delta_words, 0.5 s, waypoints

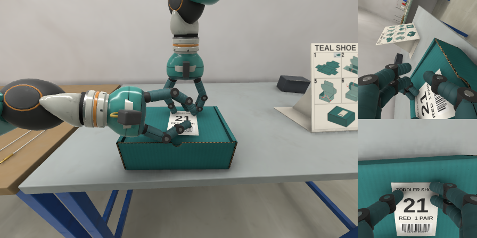R 15 175 343, 0 100 1, 100 0 1, 39, tips 0 -30 145, 12 26 146, -12 27 146. L 15 143 244, 91 26 31, -13 92 -38, 17, tips 0 17 145, 12 -17 147, -12 -17 146. Base. Head 0 32. Camera 1061, 0 52 85, 100 0 0

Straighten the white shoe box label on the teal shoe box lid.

R right 2 down 18 tipnear 1 close 33t500520494i500485496m500484496 L up 4 tipaway 0 open 1t500501500i500500500m500500500 B500500500
